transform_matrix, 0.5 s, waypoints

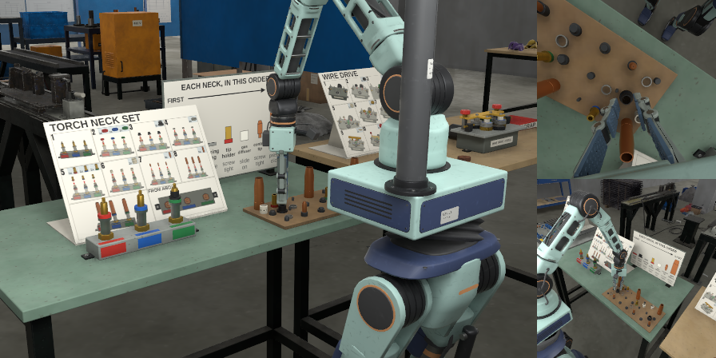R 481 -42 59, 0 0 -100, -71 70 0, 30. Base. Camera -822 1045 586, 75 -60 -28, -62 -78 0
matrix: -0.701 -0.713 0.001 0.481 -0.713 0.701 0.002 -0.042 -0.002 0.001 -1.000 0.059; gripper: 0.030
base: 0.000 0.000 0.000

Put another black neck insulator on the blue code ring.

matrix: -0.702 -0.712 0.001 0.481 -0.712 0.702 0.000 -0.042 -0.001 -0.001 -1.000 0.043
